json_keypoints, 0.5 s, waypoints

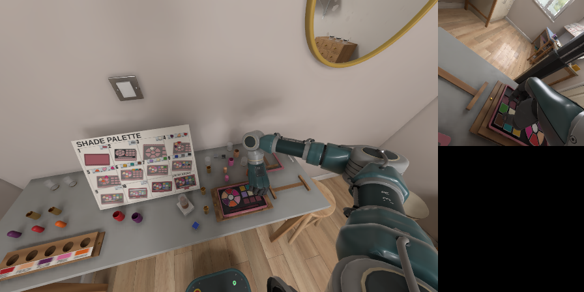R 389 -248 51, 1 1 -100, -100 1 -1, 16, tips 15 25 124, 15 69 126, 7 44 74, -10 40 66, -21 39 59. Base. Camera 132 -22 630, 68 -15 -72, -22 -98 0
{"arm": {"points": [387.2, -249.0, 171.1, 406.9, -248.0, 51.4, 370.9, -247.6, 50.9], "thumb": [14.6, 25.2, 124.4], "index": [15.3, 68.7, 125.7], "middle": [6.7, 43.8, 73.7], "ring": [-9.8, 39.9, 65.8], "little": [-21.2, 39.0, 59.4]}, "base": [0.0, 0.0, 0.000]}

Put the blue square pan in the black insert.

{"arm": {"points": [343.4, -81.5, 190.9, 362.1, -90.0, 71.0, 326.6, -71.2, 70.9], "thumb": [15.6, 22.2, 124.3], "index": [15.3, 71.7, 125.7], "middle": [6.7, 43.9, 73.8], "ring": [-9.9, 40.3, 66.0], "little": [-20.9, 39.0, 59.3]}, "base": [-0.2, -0.1, 0.000]}
